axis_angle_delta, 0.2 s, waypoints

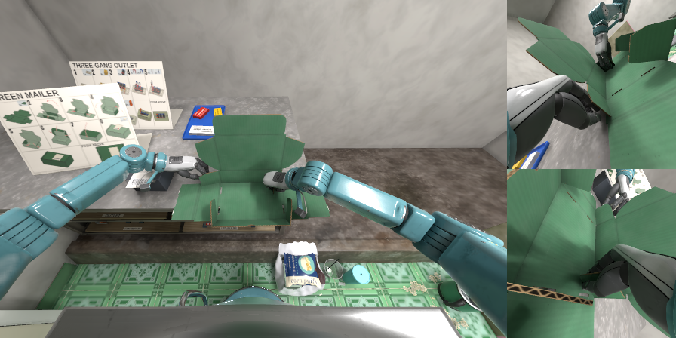R 472 -79 869, 29 -14 -95, 46 89 1, 0, tips 14 39 124, 20 51 125, 4 52 125. L 516 191 882, 11 -41 -90, -23 87 -43, 3, tips 15 -38 124, 21 -55 126, 4 -56 125. Base. Head 0 50. Camera 132 0 1392, 64 0 -77, 0 -100 0

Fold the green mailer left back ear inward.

right position: -0.1 -0.2 -1.2; rotation: -0.45 0.89 -0.06 1.2; thumb: 0.5 3.1 -1.5; index: -0.1 -1.9 -1.0; middle: 0.1 -1.0 -0.5
left position: -3.0 -1.0 -0.2; rotation: 0.97 -0.01 -0.23 0.2; gripper: 0.3; thumb: 0.0 0.0 0.0; index: 0.0 0.0 0.0; middle: 0.0 0.0 0.0
base: 0.0 0.0 0.0
